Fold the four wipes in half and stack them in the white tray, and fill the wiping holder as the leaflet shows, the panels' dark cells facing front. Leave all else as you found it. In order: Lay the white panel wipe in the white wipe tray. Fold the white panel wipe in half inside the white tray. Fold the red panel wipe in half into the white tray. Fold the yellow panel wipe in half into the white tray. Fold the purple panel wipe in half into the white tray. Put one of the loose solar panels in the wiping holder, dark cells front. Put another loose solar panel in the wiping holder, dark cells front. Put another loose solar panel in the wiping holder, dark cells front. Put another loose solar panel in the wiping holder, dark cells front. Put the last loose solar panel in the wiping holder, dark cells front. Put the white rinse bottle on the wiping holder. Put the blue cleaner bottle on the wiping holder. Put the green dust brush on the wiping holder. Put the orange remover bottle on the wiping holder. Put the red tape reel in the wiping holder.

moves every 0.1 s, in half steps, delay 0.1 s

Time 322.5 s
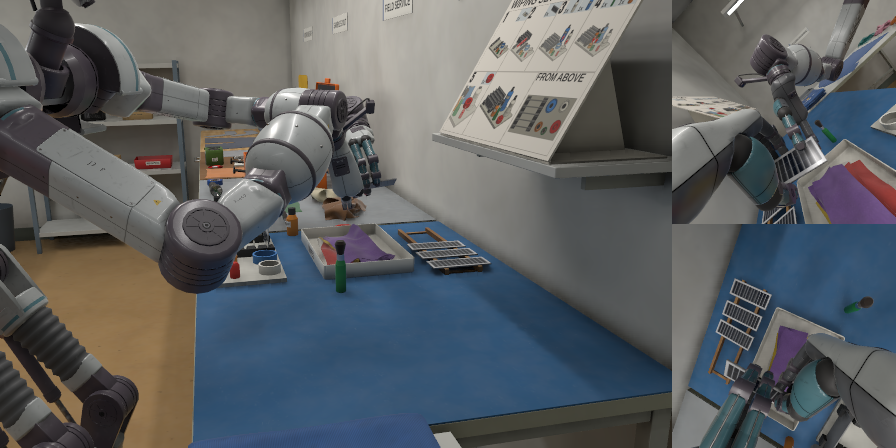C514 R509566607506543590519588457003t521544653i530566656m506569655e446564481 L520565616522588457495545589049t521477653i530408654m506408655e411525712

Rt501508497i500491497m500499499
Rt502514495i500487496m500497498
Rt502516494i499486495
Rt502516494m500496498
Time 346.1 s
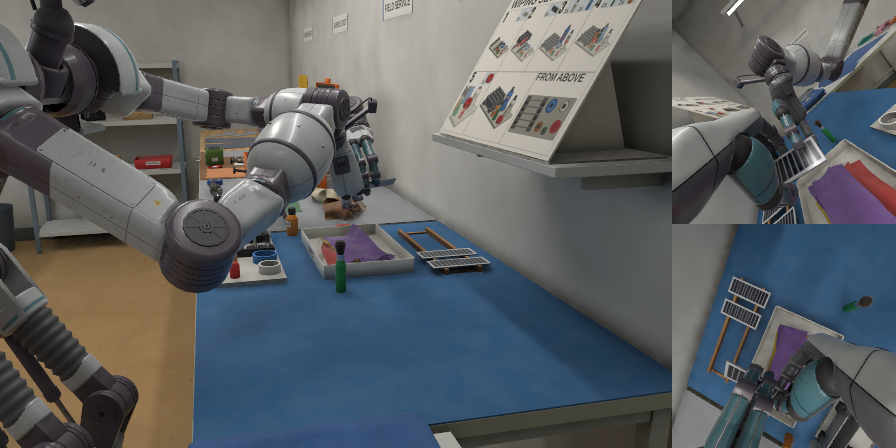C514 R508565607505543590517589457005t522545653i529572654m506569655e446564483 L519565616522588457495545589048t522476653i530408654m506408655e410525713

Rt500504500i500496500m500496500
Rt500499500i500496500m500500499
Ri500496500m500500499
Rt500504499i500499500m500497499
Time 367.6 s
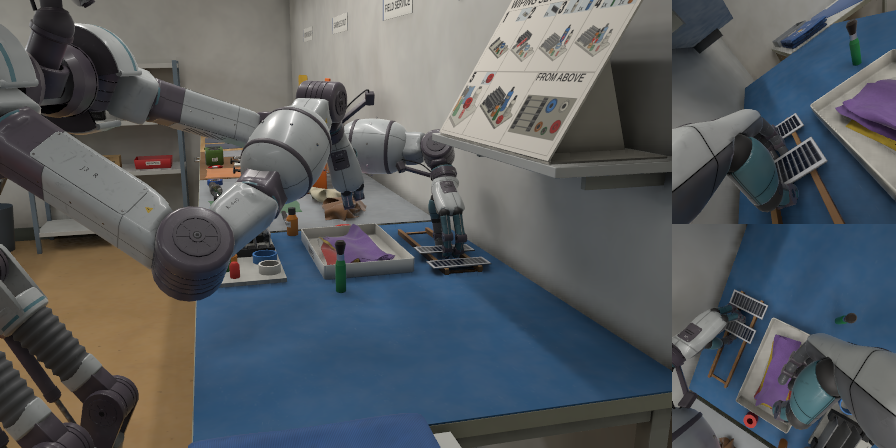C514 R508561598506543590521587456028t521534653i530582654m506582655e444566478 L566603609501600498482502598048t522477653i530409654m506409654e458541667

L500494500e499490504
L500496500
hold
hold
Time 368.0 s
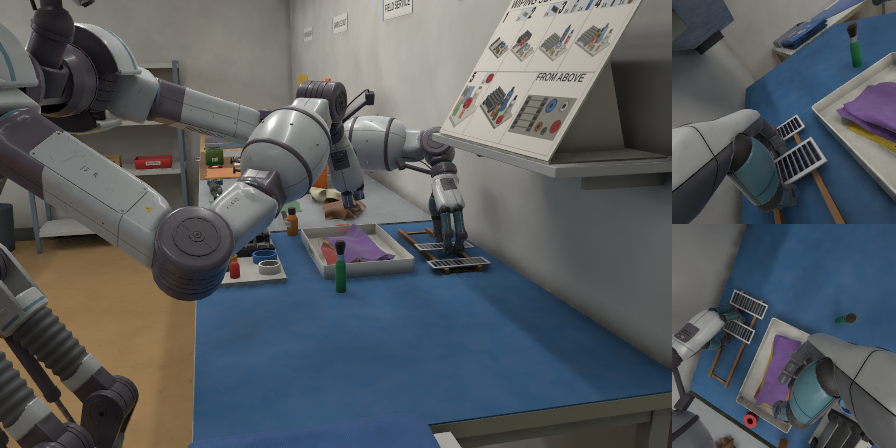C514 R508561598506543590521587456028t521534653i530582654m506582655e444566478 L566602609501600498482502598048t522477653i530409654m506409654e458540667

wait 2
L497494500
L493488502
L489478504
L483472505
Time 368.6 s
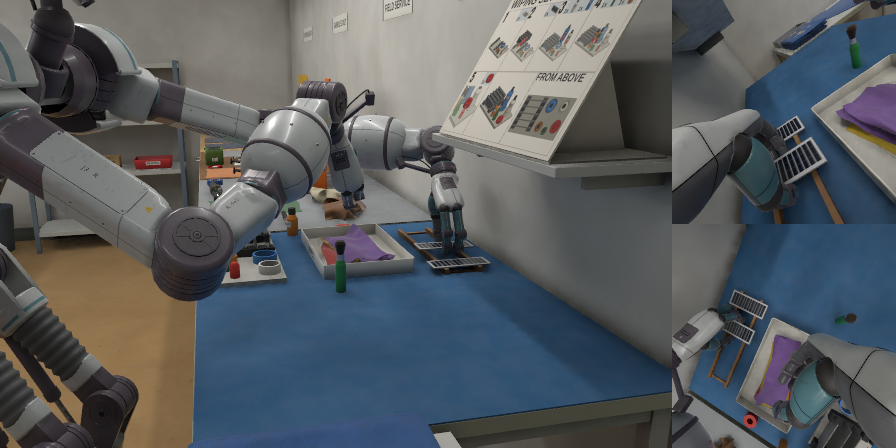C514 R508561598506543590521588456028t521534653i530582654m506582655e444566477 L565600609501600498482502598048t522477653i530409654m506409654e457539669

L475464505497500497500
L467460506493502497500
L456452510487502494500
L447444508485502493500
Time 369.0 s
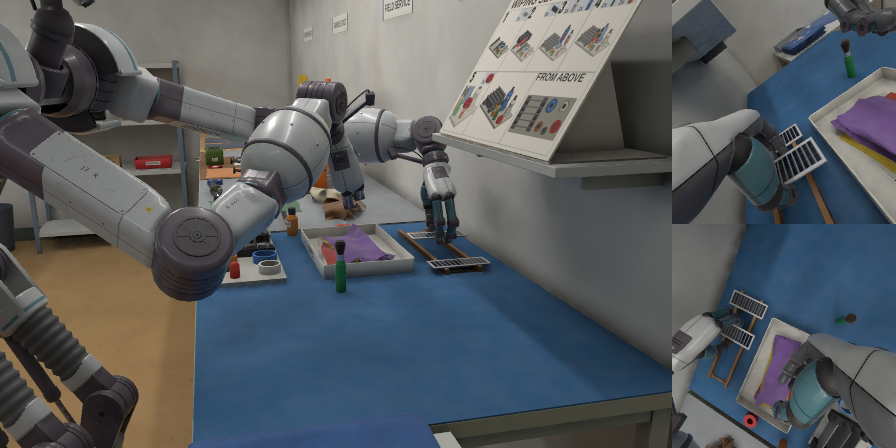C514 R508561598506543590521588456028t521534653i530582654m506582655e444566477 L559592610503600495483505598048t522477653i530409654m506409654e450538678

L442442512483502492500e443488567
L443442510483504492500e444484563
L442444512482504493500
L443446510482504493500
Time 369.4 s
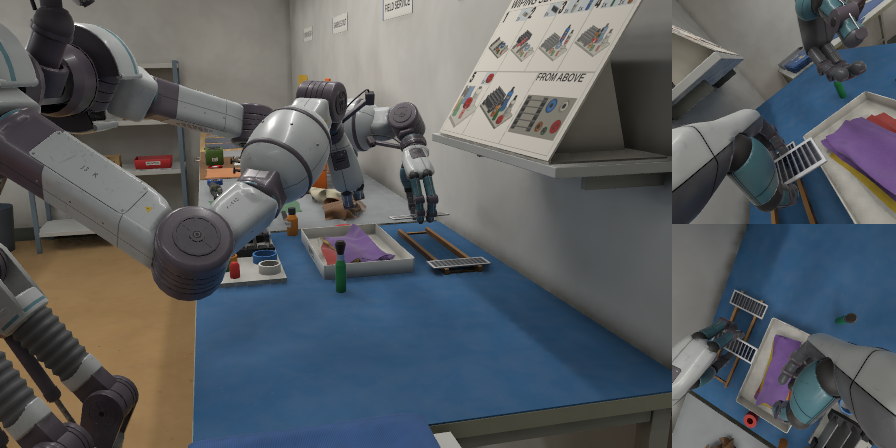C514 R508561598506543590521588456028t521534653i530582654m506582655e444566477 L549582612509599486485515598048t522477653i530409654m506409654e441536689

L446452510482504493500
L448460510482504493500
L451474509484504495500
L452482508487504494500
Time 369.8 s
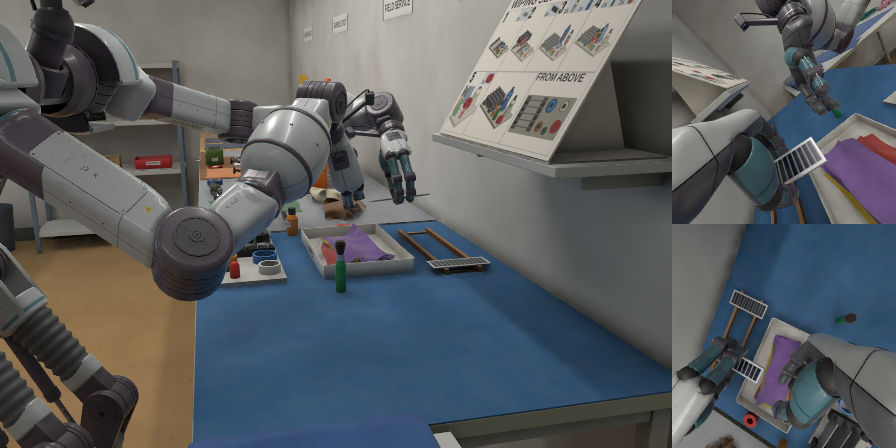C514 R508561598506543590521588456028t521534653i530582654m506582655e444566477 L537571613515595474489528595048t522477653i530409654m506409654e429534699

L452486508487502494500e451484535
L454486509485502493500e448480535
L454488509485504493500
L455488508487504494500
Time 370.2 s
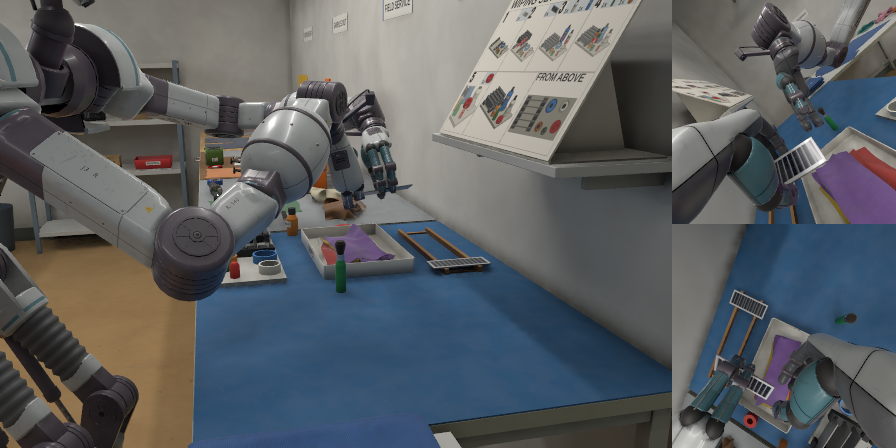C514 R508561598506543590521588456028t521534653i530582654m506582655e444566477 L526567615520591464493538592048t522477653i530409654m506409654e416530709

L464490507488502496500
L475492505493502497500
L487498503496502499500
L496498499
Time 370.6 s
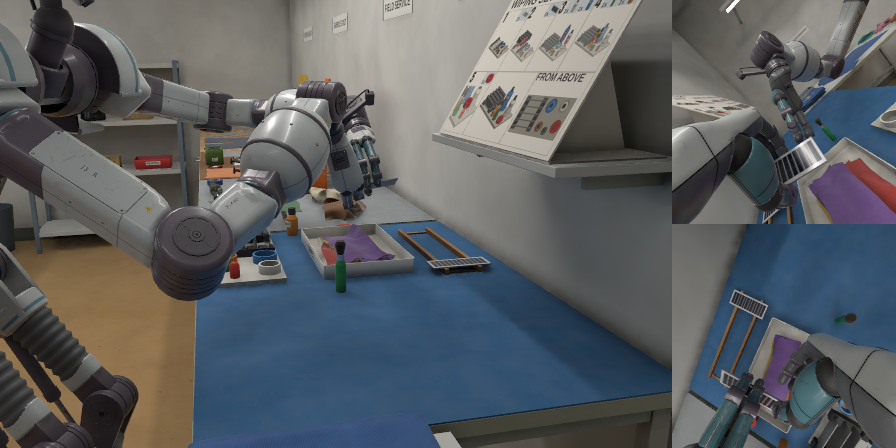C514 R508561598506543590521587456028t521534653i530582654m506582655e444566477 L519565616522588457496545589048t522477653i530409654m506409654e410527712

hold
hold
R499500504
R500502510499500502500
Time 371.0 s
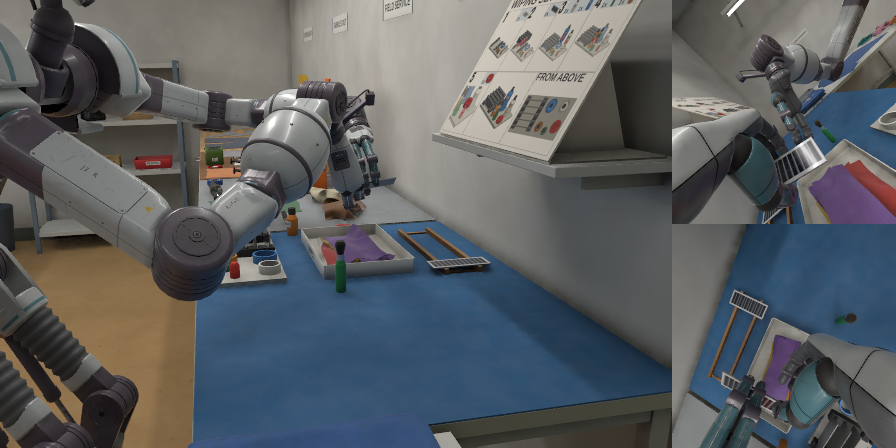C514 R508562598506543590521587456028t521534653i530582654m506582655e444566477 L519565616522587457496545589048t522477653i530409654m506409654e410527712

R499506517499502502500
R499508520499502502500
R499508520499502502500
R501508518
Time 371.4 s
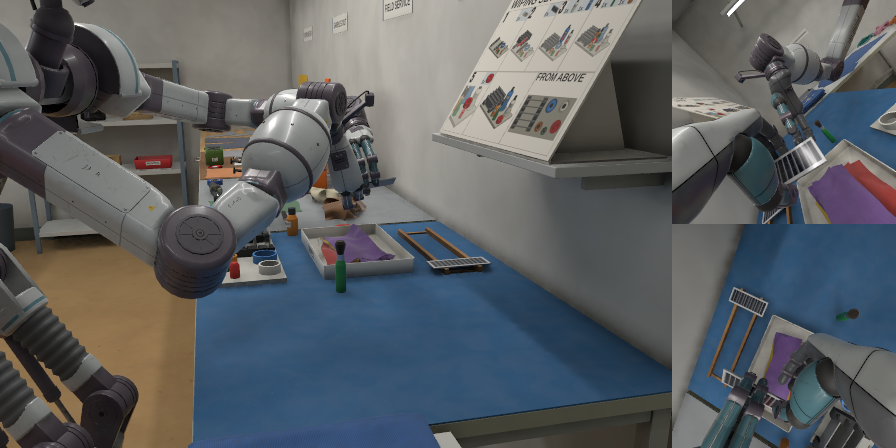C514 R508563602506544589520587455028t521534653i530582654m506582655e444566481 L519565616522587457496545589048t522477653i530409654m506409654e410527712

R499508517
R500508516
R501506514e505496507
R501506514
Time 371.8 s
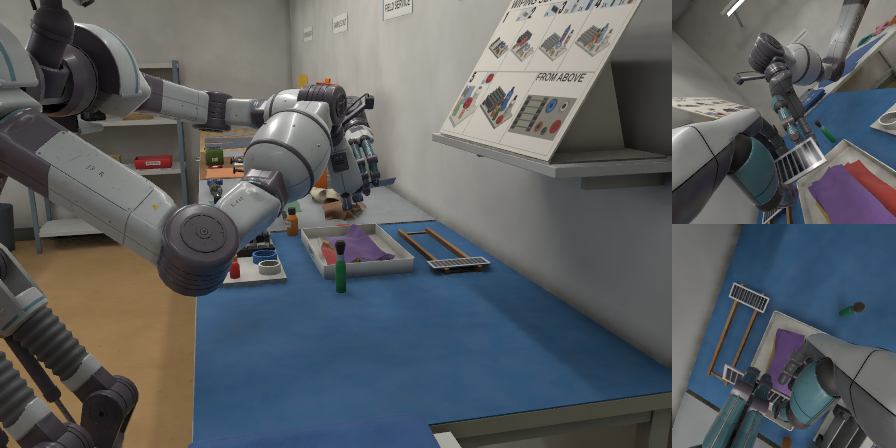C514 R508564606506544589519587455028t521534653i530582654m506582655e445566484 L519565616522587457496545589048t522477653i530409654m506409654e410527712

R501504511
R499504507
R500502503
hold
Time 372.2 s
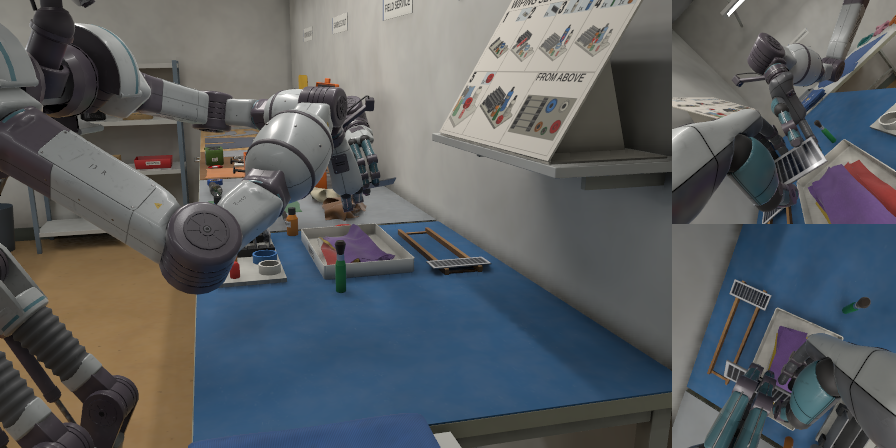C514 R508565608506545589519587455028t521534653i530582654m506582655e445566485 L519565616522587457496545589048t522477653i530409654m506409654e410527712

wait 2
Rt500504500i500497500m500496500
Rt500505500i500496500m500495500
Rt500505500i500496500m500494500
Rt500504500i500496500m500494500
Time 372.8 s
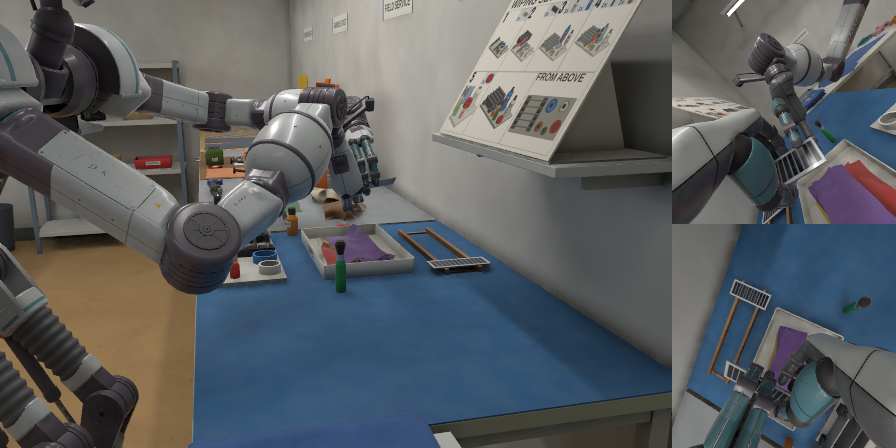C514 R508565608506544589519587455020t521537653i530579654m506578655e445566485 L519565616522587457496545589048t522477653i530409654m506409654e410527712

Rt500504500i500496500m500494500
Rt500504500i500496500m500494499
Rt500504500i500496500m500494499
Rt500504500i500496500m500495500
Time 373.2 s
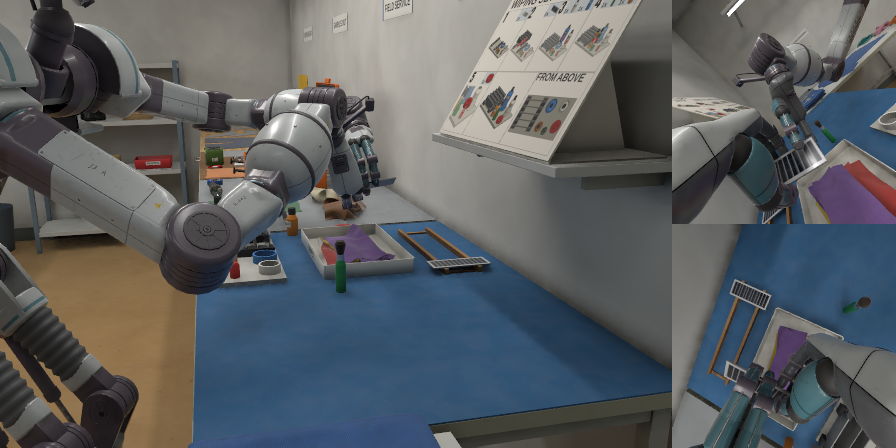C514 R508565608506544589519587455011t521542653i530574654m506571655e445566485 L519565616522587457496545589048t522477653i530409654m506409654e410527712

Rt500504500i500495500m500496500
Rt500504500i500495500m500496500
Rt500502500i500495500m499500500 Lt501494500
Rt500501500i500498500m500499500
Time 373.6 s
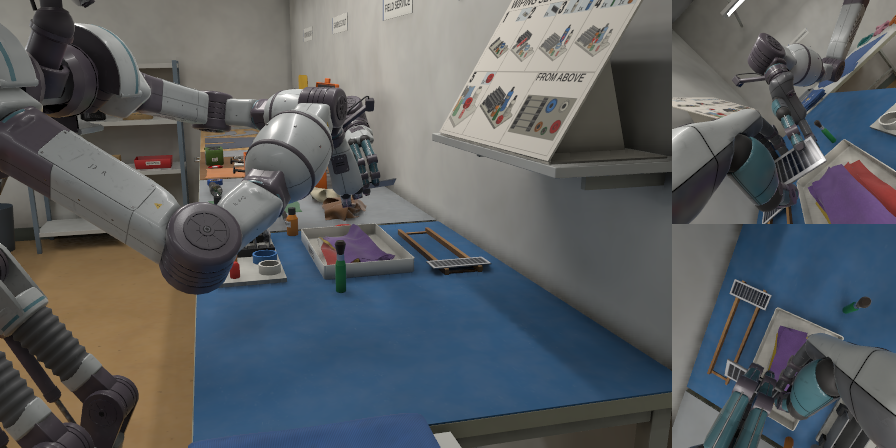C514 R508565608506544589519587455001t522546653i530569655m506566655e445566485 L519565616522587457496545589048t522477653i530409654m506409654e410527712

Rt501507498i500497499m500497499
Rt501514495i500493496m501495497
Rt502518494i499490496m500494497
hold
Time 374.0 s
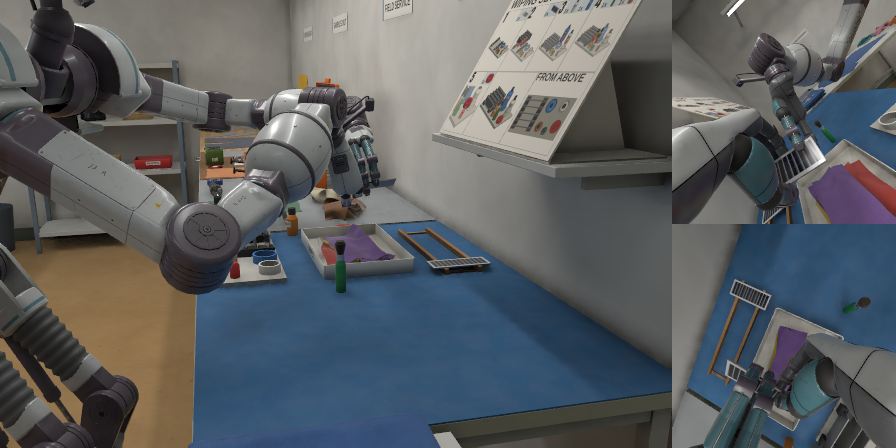C514 R508565608506544589519587455000t522548653i530567654m506566654e445566485 L519565616522587457496545589048t522477653i530409654m506409654e410527712

Rm500493497
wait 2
Lt500497500i500501500m500501500
Lt499500500i500501500m500501500
Lt500501500i500499500m500499500
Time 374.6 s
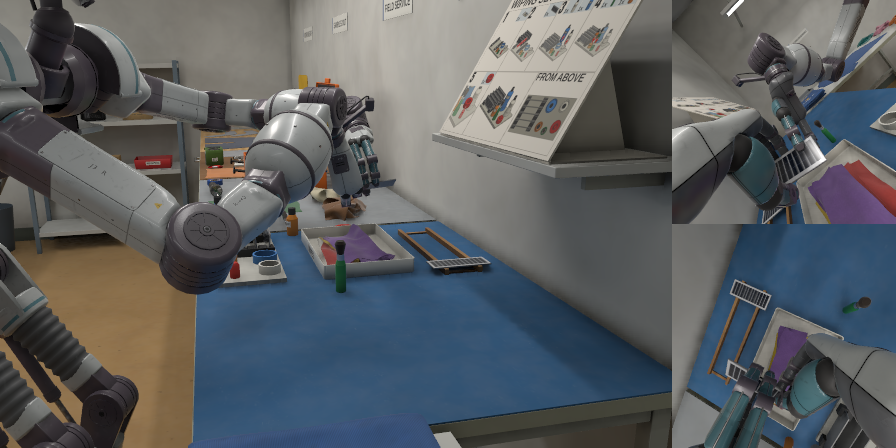C514 R508565608507544589519587455000t521548653i529566654m505565654e445566485 L519565616522587457496545589049t522478654i530409654m506409655e410527712

hold
Lt500501500i500499500m500498500
Lt500501500i500499500m500498500
Lt500505500i500495500m500495500
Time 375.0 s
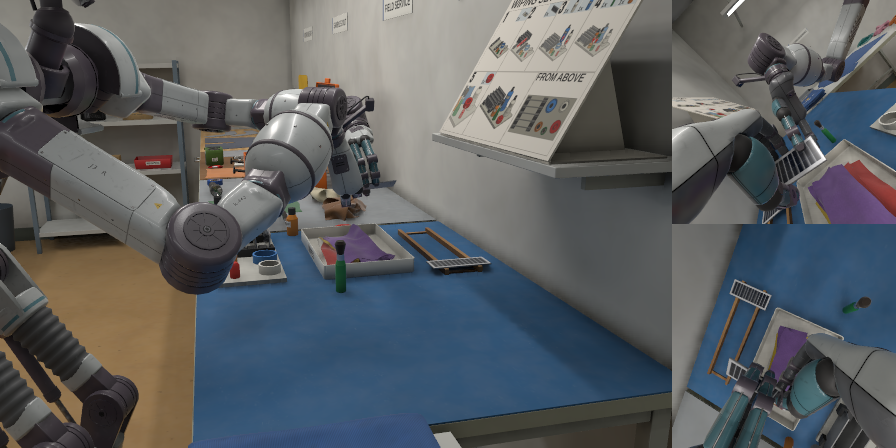C514 R508565608507544589519587455000t521548653i529567654m505565654e445566485 L519565616522587457496545589053t522480654i530407654m506407655e410527712

Lt500506500i500493500m500493500
Lt500504500
Li500497500
hold
